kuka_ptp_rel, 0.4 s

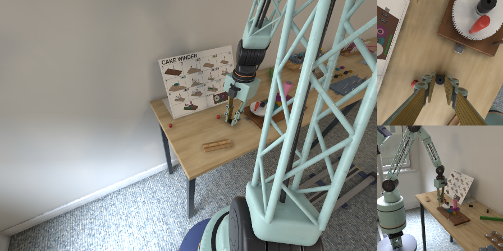R joints 33 24 133 0 23 44, 473 -291 27, 0 0 -100, -97 -23 0, 25. Torso joints 29. Base. Camera 51 174 608, 61 -31 -73, -46 -89 0

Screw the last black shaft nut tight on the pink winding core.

PTP_REL {A1 0.73, A2 -3.04, A3 -1.83, A4 0.01, A5 4.86, A6 -0.99}
GRIP(14.8)
